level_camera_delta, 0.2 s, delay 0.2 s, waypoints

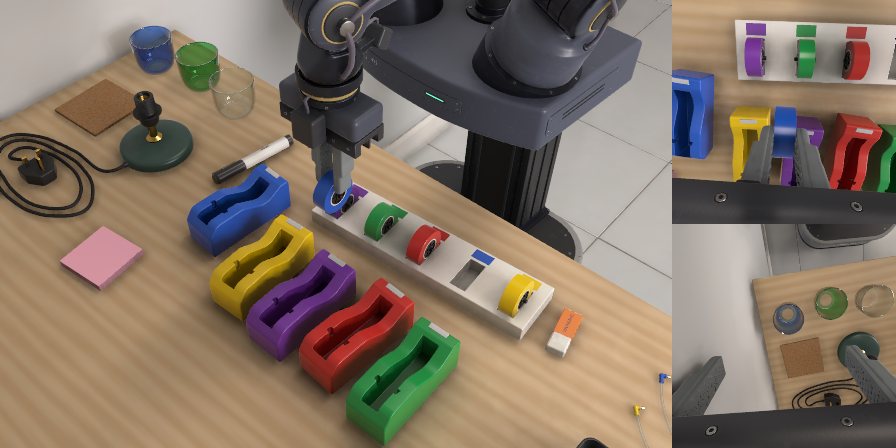R -318 435 1103, 0 100 0, 68 0 -74, 110. L -24 597 641, -1 100 0, 74 1 -67, 18. Camera 743, -3 73 69, 100 3 0

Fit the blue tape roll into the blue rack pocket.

R500500500500500500500 L590500470500497500482
